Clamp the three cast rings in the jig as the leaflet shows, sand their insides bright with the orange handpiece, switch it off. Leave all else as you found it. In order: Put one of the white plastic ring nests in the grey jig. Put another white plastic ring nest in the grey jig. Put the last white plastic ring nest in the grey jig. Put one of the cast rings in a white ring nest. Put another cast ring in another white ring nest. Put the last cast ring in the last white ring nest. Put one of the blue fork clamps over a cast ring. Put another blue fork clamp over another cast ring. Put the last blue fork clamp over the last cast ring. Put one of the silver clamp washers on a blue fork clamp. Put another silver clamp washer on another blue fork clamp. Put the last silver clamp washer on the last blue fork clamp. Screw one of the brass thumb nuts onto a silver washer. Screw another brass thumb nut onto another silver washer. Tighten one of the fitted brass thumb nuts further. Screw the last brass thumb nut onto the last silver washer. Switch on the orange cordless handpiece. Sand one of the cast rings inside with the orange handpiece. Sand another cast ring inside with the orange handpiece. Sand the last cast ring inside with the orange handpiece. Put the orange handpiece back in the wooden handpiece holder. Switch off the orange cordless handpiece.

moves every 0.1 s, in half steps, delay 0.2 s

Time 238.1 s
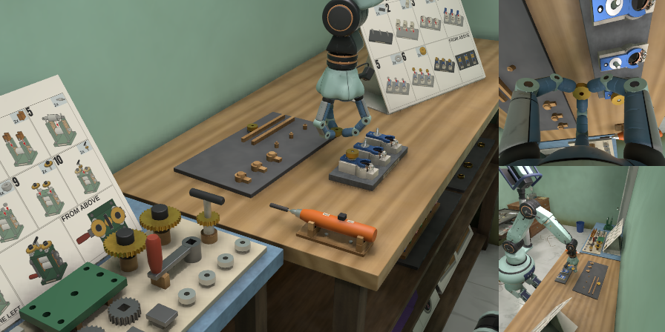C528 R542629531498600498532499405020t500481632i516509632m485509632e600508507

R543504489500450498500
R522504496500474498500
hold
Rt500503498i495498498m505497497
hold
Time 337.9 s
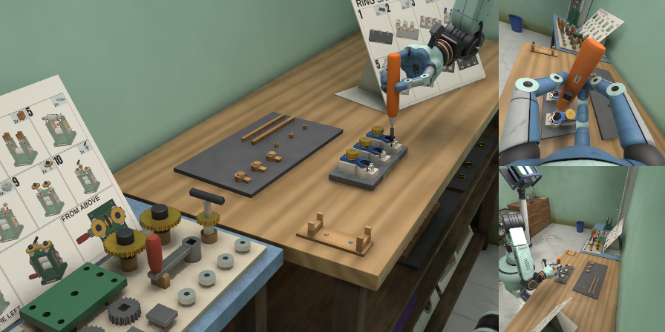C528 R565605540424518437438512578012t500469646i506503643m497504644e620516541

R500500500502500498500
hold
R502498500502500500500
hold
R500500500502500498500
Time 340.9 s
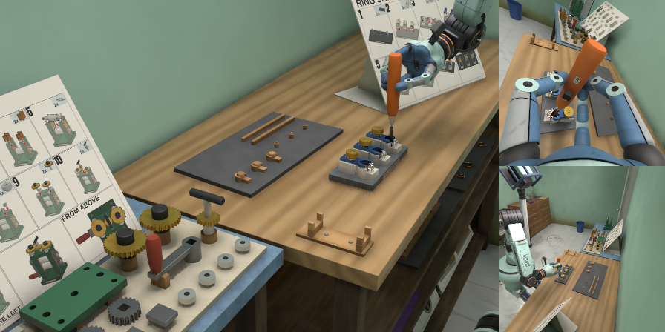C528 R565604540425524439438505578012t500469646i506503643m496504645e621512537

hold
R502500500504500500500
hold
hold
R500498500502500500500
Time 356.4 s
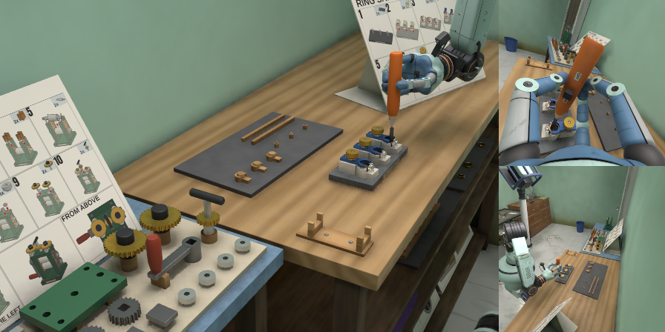C528 R566604541422497437438512577012t500470646i506503643m497504644e618525549

R500498498502498496500
R500500500502500496500
R500500500501500494500
R500500500501500494500
R500498498502500496500
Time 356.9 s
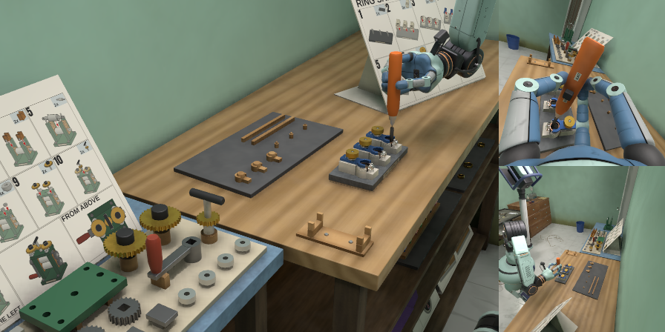C528 R566604541422500437437513577012t500470646i506503643m497504644e619523548

R500498498502500496500
R500498500502500496500
R500498500502500496500
R500500498502500496500
R500500498501500494500
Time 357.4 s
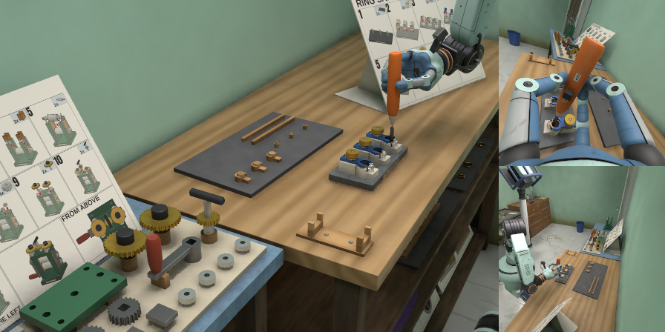C528 R565604541423505437438513577012t500470646i506503643m497504644e619521546

R500498500503500494500
hold
R502498498502500498500
R502500498500500498500
R500500500498500500500
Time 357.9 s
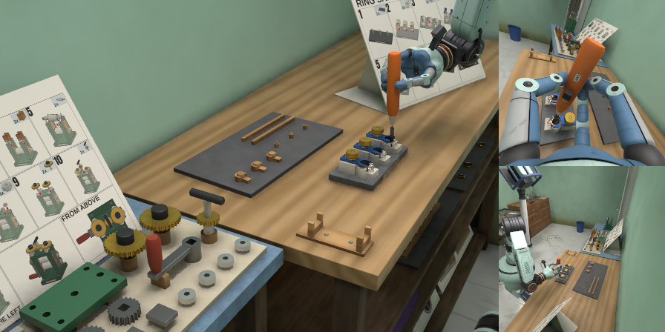C528 R565604541423510437438513578012t500470646i506503643m497504644e619519544

R500500500496500502500
R502500500494500503500
R502500500494500503500
R500500500496500502500
R500500500496500502500
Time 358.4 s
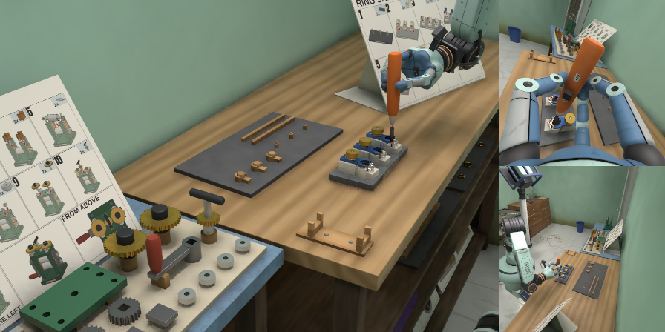C528 R565604541423508437438513577012t500470646i506503643m497504644e619520545

R502500500496500504500
R502500500496500504500
R500502500496500502500
R500500500496500502500
R500500500496502504500
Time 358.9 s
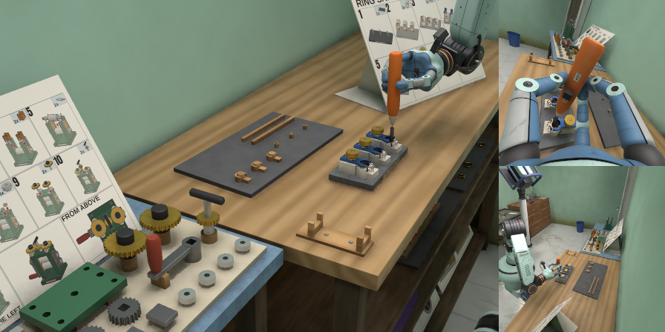C528 R566604541423503437438513577012t500470646i506503643m497504644e619522547

R502500500496502504500
R502500498496500502500
R500500498496500502500
R500500500496500504500
hold
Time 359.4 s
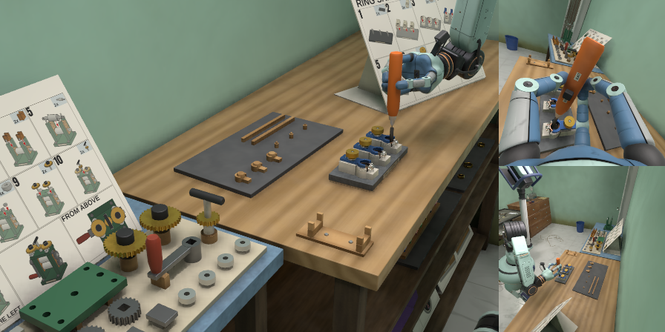C528 R566604541422499437438513577012t500470646i506503643m497504644e618524548

R502500500498500502500
R502500498498500504500
R500500498496500504500
R500500500496500504500
hold
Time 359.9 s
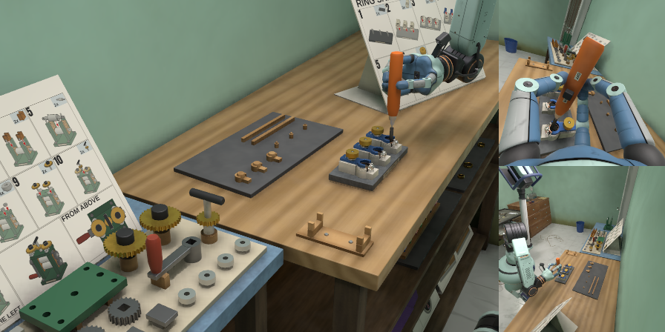C528 R566604541422495437437512577012t500470646i506503643m497504644e618526550

R500500500498500502500
R500500498498500504500
hold
R500498500498502502500
R500498500498502504500
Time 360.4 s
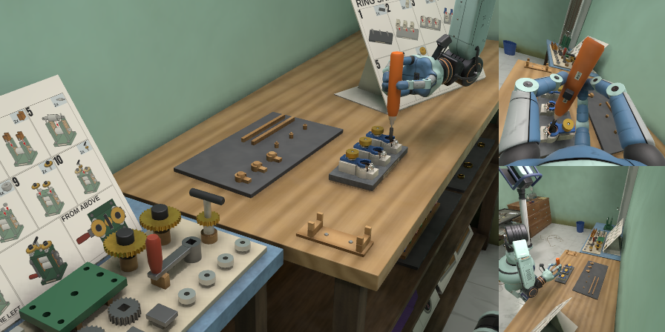C528 R566604541423492437437510577012t500469646i506503643m497504644e617528551

hold
R500500498498500502500
R500500498498500502500
R500500500500500504500
R500500500
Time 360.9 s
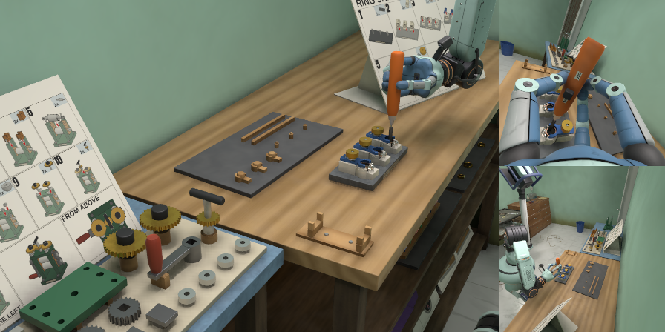C528 R566604541422489438437509577012t500469646i506503643m497503644e617528552

hold
R500500498498500500500
hold
hold
hold
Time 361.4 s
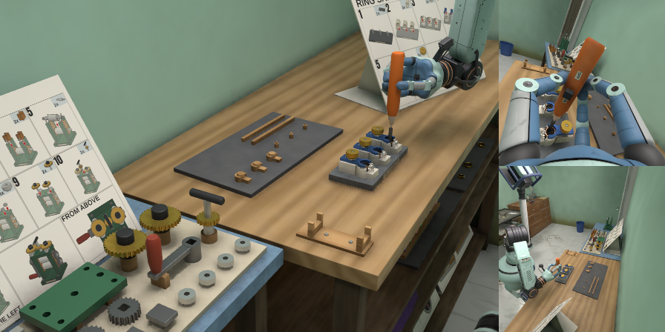C528 R566604541422488438437508577012t500469646i506503643m497503644e617529552

hold
R500498500498500502500
hold
R500500500500500502500
R500500498500500504500
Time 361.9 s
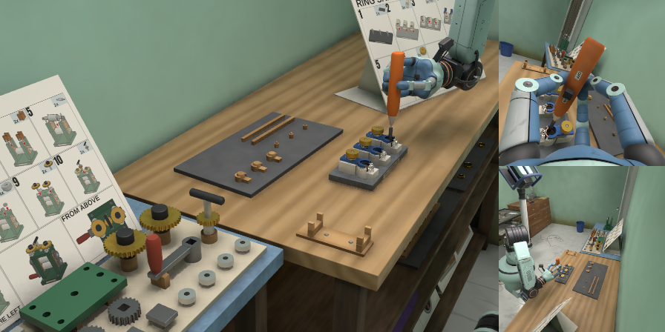C528 R566604541423488438437508577012t500469646i506503643m497503644e617529552

hold
R500498500
R500498500500500502500
R500500500500502504500
hold
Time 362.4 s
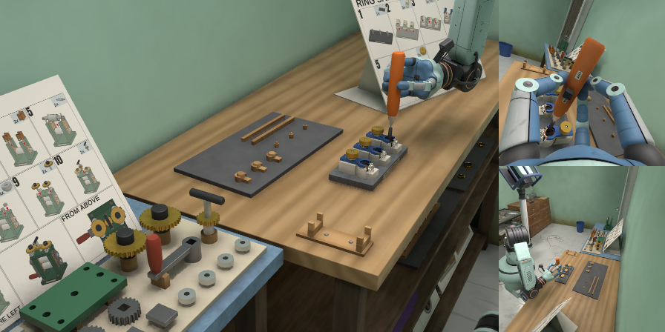C528 R566604541423486438437506577012t500469646i506503643m497503644e617530552

R500500498500500502500
hold
R500500500500500502500
R500500500500500504500
hold
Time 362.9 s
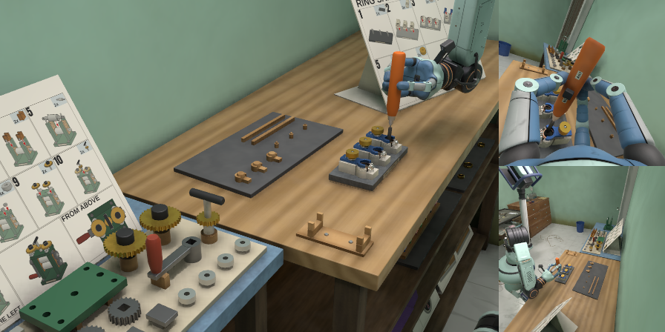C528 R566604541423485438437504578012t500469646i506503643m496503644e617530553

R500498498
R500498498500500502500
hold
R500500500500500502500
hold
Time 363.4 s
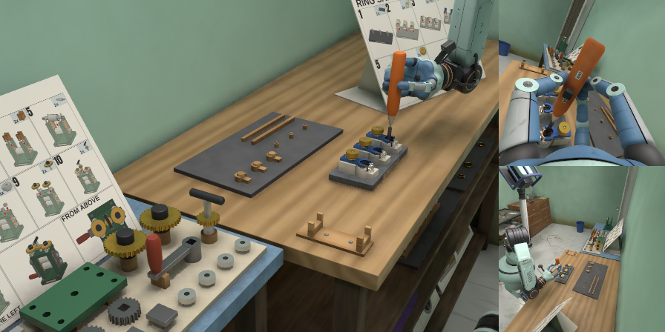C528 R566604541423484438437502578012t500469646i506503643m496503644e617531553

R500500500502502502500
hold
R500498498500500502500
R500498498500500502500
R500500500502500502500
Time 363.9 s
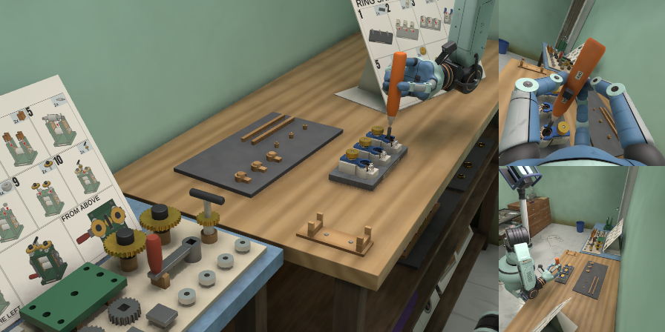C528 R566604541423484438437500578012t500469646i506503643m496503644e617531553

R500500500502500502500
hold
R500498498502500502500
hold
R500500500502500502500
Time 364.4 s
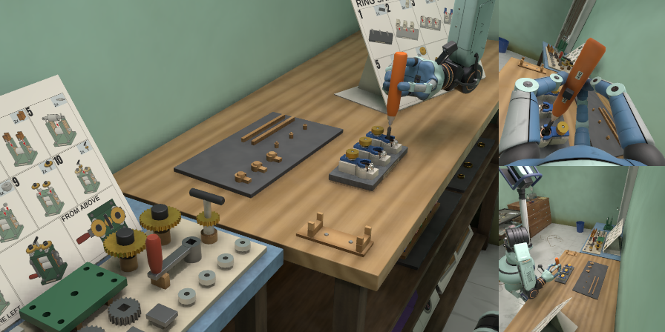C528 R567604541423484438437499578012t500469646i506503643m496503644e617531553

hold
R498500500502500502500
hold
R500498498
R500498500502502500500
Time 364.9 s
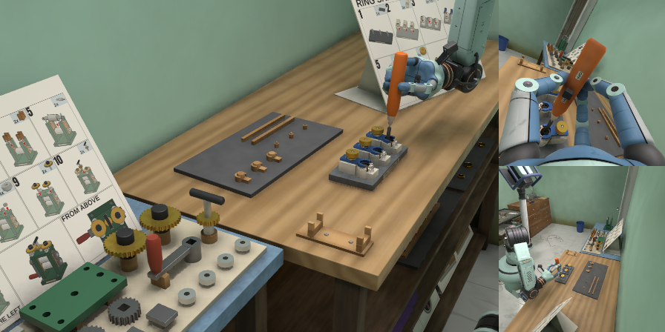C528 R567604541423485438437496578012t500469646i505504643m496503644e617530553

hold
R500498500502500502500
R500498498504500502500
hold
R500500500502500500500
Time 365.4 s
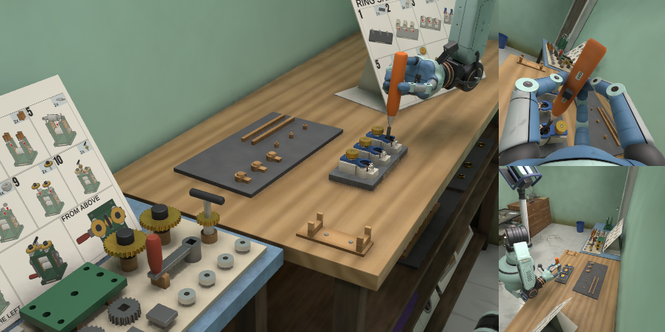C528 R567604541423486438438495578012t500469646i505504643m496503644e617529552

R498500500502500500500
R498498500504500502500
hold
R500500500502500500500
R500500500502500500500
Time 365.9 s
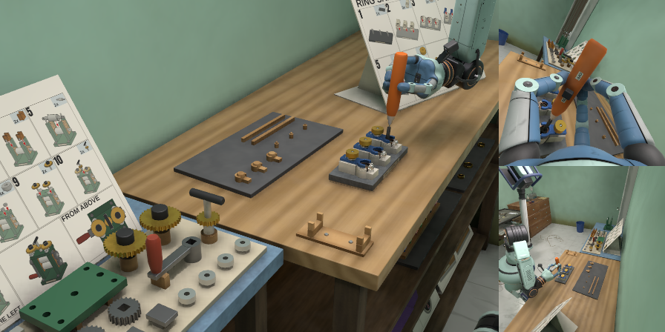C528 R566604540423488437438493578012t500469646i505504643m496503645e617528552

R500500500504500500500
R500500500504500500500
R500498500504500500500
hold
R500498498502500500500
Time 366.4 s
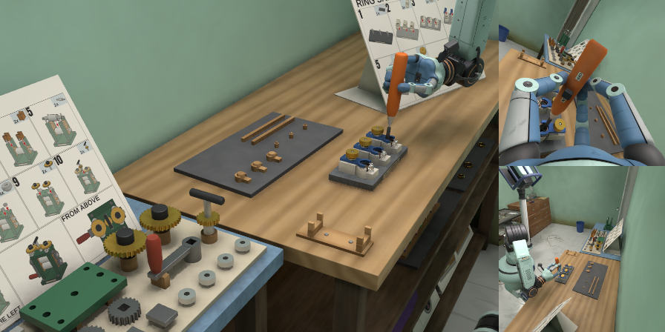C528 R567604540423490437438491578012t500469646i505504643m496503645e618527551

hold
R498500500
hold
hold
hold
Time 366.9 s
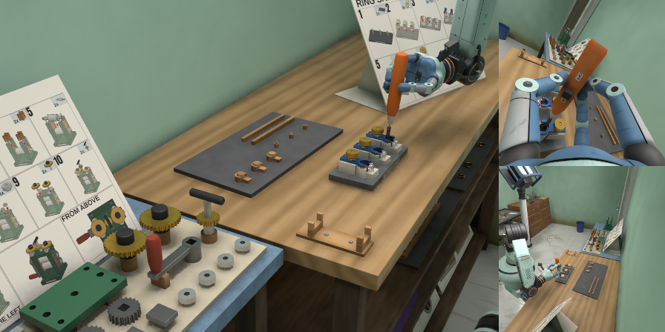C528 R567603540423492437438490578012t500469646i505504643m496503645e618526550

R500500500502502500500
hold
R500498500504500500500
R500498500504500500500
R500498498504500498500
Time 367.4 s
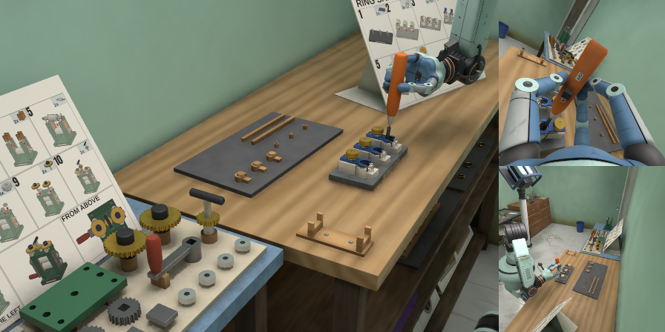C528 R566604540422493438438490578012t500469646i505504643m496503645e618526550

R500500498504500498500
R498500500504500500500
R498498500504500500500
R500498500504500498500
R500500500504500498500
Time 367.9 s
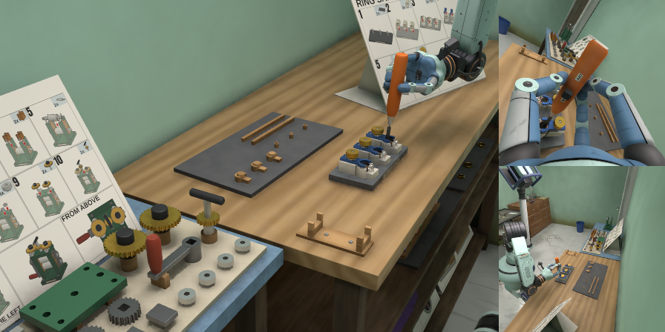C528 R566604540422496437438489578012t500469646i505503643m496503645e618524549

R500500500504500498500
R498498500506500497500
R500498500506502497500
R500498500504502498500
R500498500504500496500
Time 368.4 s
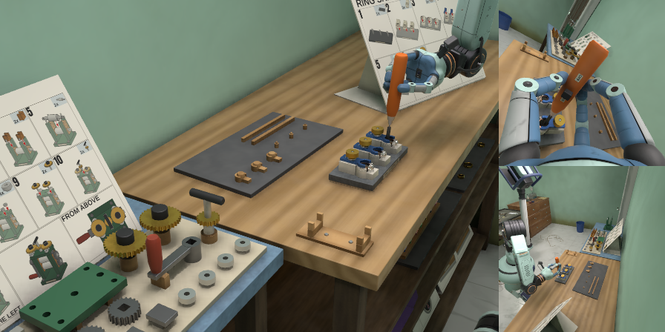C528 R566604540422500437438488577012t500469646i505503643m495503645e619522547

R498500500504500496500
R498500500504500498500
R500498500504500498500
R500498500504500496500
R500498500504500496500
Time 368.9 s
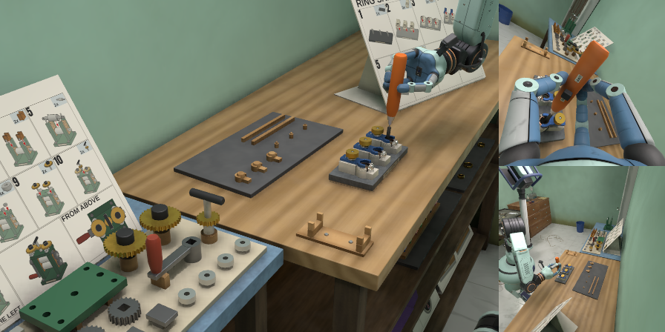C528 R566604540422505438438488577012t500469646i504503643m495503645e620520545

R500500500504500496500
R500500500504500496500
hold
R498498500504500498500
R498498502504502496500
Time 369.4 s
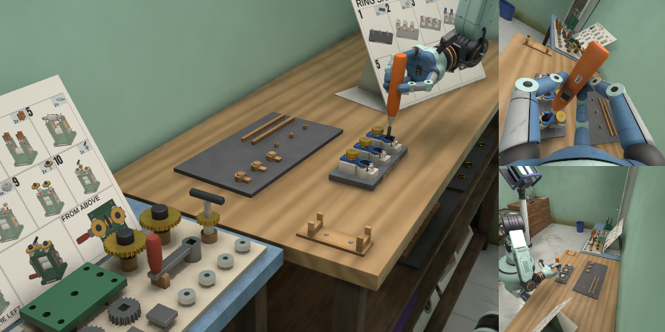C528 R566603540422510438437488577012t500469646i504503643m495503645e620518543

R500500500502502496500
R500500500502500496500
R500498502504500496500
R500498500504500496500
R500500500502500496500
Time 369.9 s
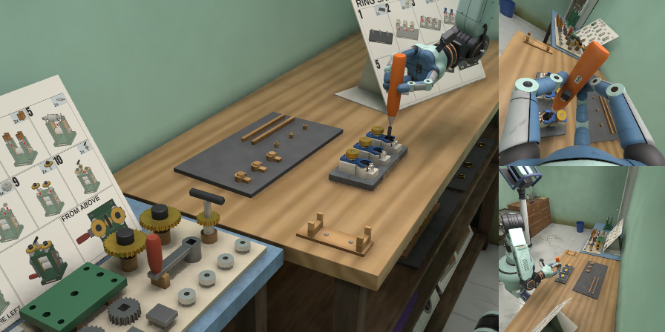C528 R566603540422514439437489577012t500469646i504503643m495503645e621516541

R500500500502500496500
hold
R500498500502500498500
R498498502502500496500
R500500502502500496500
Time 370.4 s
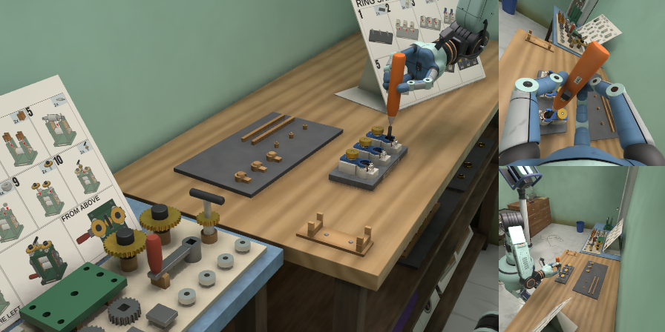C528 R566603540423517439437490577012t500469646i504503643m495503645e621514540

R500500500502500496500
R500500500502500496500
R500500500502500496500
hold
R500498502500500498500
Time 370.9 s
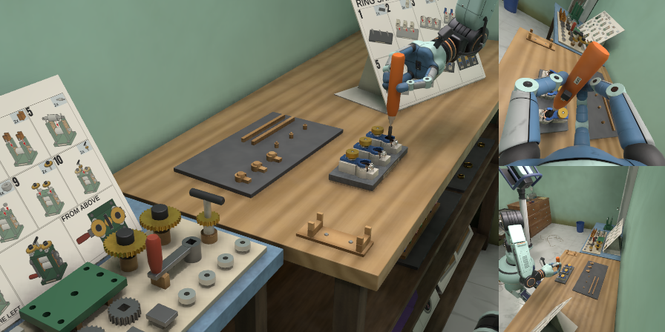C528 R566603540423520439437492577012t500469646i504503643m495503645e621513538

R500498502500500496500
hold
R500500500502502496500
hold
hold
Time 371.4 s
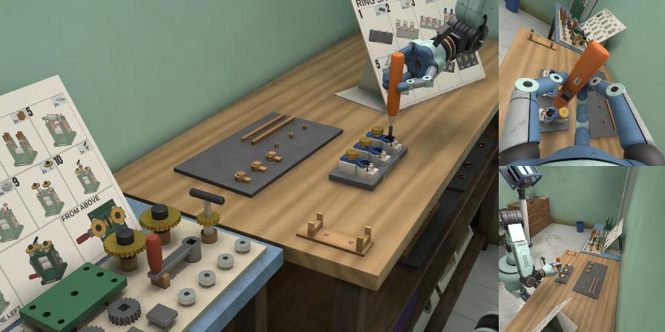C528 R566603540424522439437494577012t500469646i504503643m495503645e621512538

R500500502500500496500
hold
hold
hold
hold
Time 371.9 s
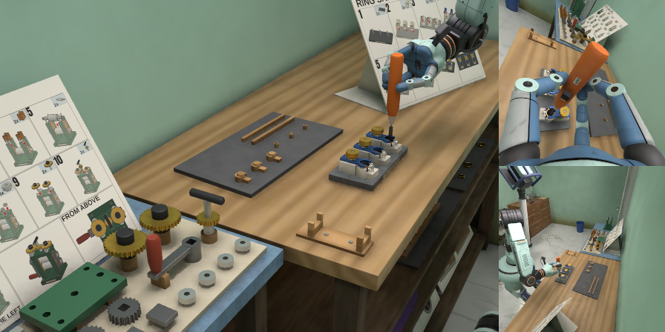C528 R565604540424524440437495578012t500469646i505503643m495503645e621512537

R500500500500500498500
hold
R500498500
R502498500500500498500
R502498500500500496500
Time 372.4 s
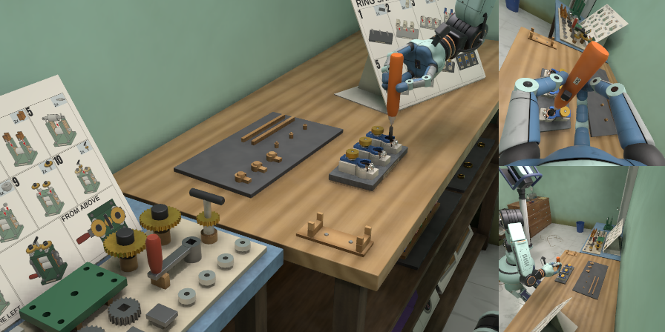C528 R565604540424524440437496578012t500469646i505503643m496503645e621512537

hold
R500500502500500498500
R500500502500500498500
R500500500500500496500
R500500500
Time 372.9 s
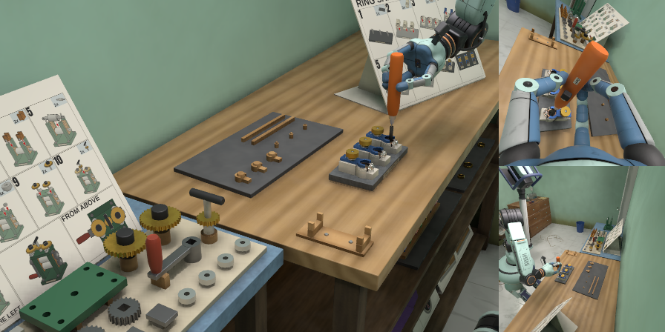C528 R565603540424525440437497578012t500469646i505503643m496503645e621511536

R500500500500500498500
R500500502498500498500
hold
R502500500500500498500
R502500500500500498500
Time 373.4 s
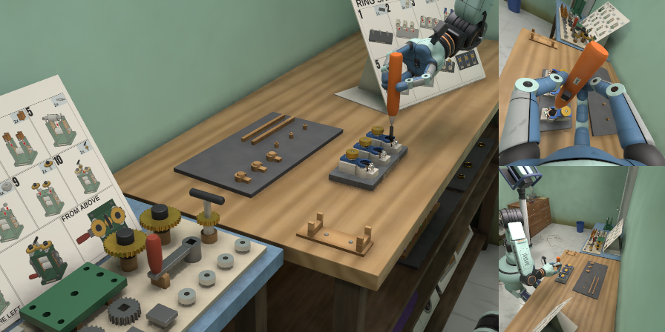C528 R565603540425526439437499578012t500469646i505503643m496503645e621511536

R502500500498500498500
hold
R500500500500500498500
R500500500500500496500
hold
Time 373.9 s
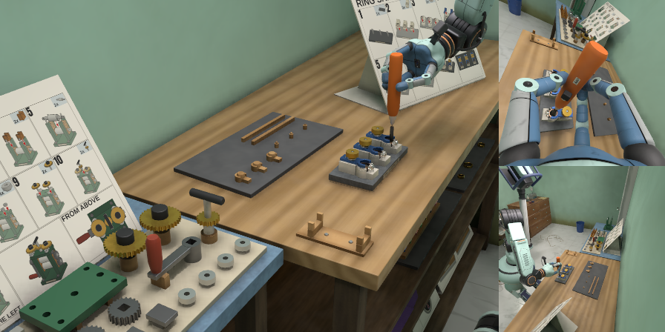C528 R565604540425525439437501578012t500469646i505503643m496503645e621512536

R500500502498500498500
hold
R502500500498500498500
R502498500
R502498500498502498500
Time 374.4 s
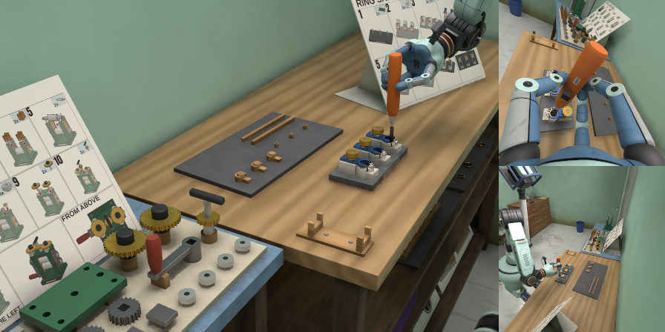C528 R565604540425526439437502578012t500469646i505503643m496503645e621512536

R500500500
R500500500498500498500
hold
hold
R502500500498500498500
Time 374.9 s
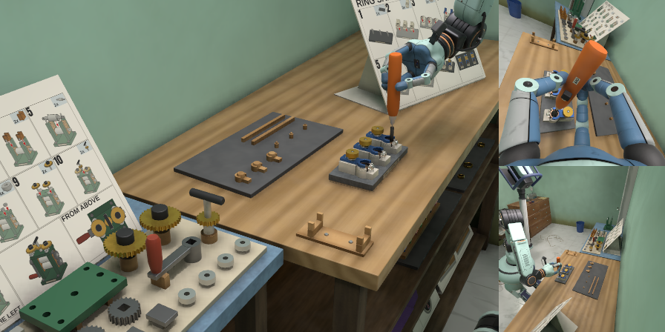C528 R565604540425525439438504578012t500469646i505503643m496503645e621512537

hold
R500500502498500498500
hold
R502500500498500500500
R502500500
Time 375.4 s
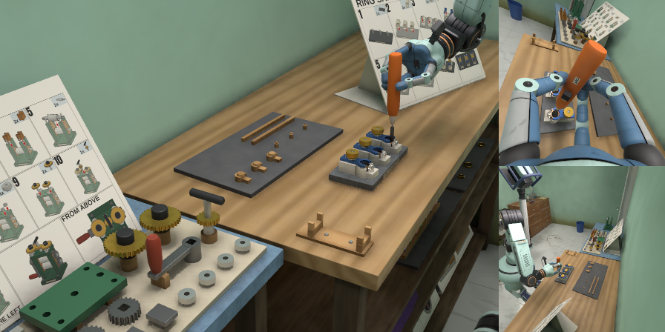C528 R565604540425524439438506578012t500469646i505503643m496503645e621512537

R500500500498500498500
R500500500
R502500500498500498500
hold
R500500500498500498500
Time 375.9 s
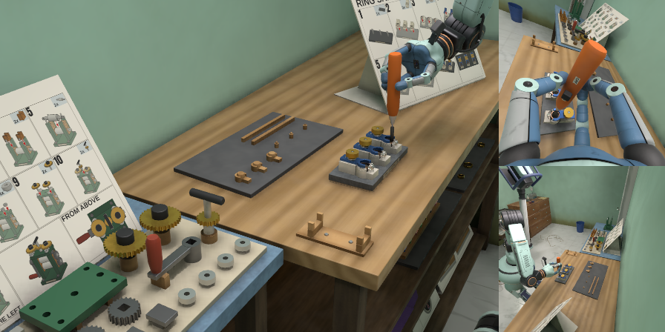C528 R565604540425523438438507578012t500469646i505503643m496503645e621513538

R500500500496500500500
hold
hold
R502500500498500498500
hold
